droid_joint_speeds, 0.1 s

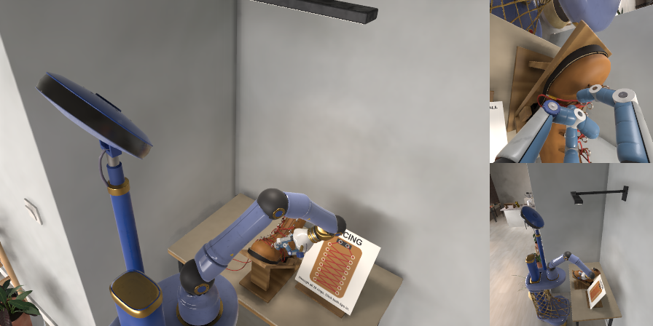R joints 31 40 3 92 23 90 -116, 419 -82 1020, -34 67 -66, 31 75 59, 26, tips 0 27 99, 15 9 133, -15 9 133. Torso joints 582. Base. Camera -517 -618 2174, 65 50 -57, 62 -79 2

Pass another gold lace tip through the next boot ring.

[-0.04, 0.18, 0.02, -0.20, -0.10, 0.22, 0.02, 0.82, 0.000, 0.000, 0.000, 0.000, 0.000, 0.000, 0.000, 0.000, 0.000, 0.000, 0.000, 0.000, 0.00]
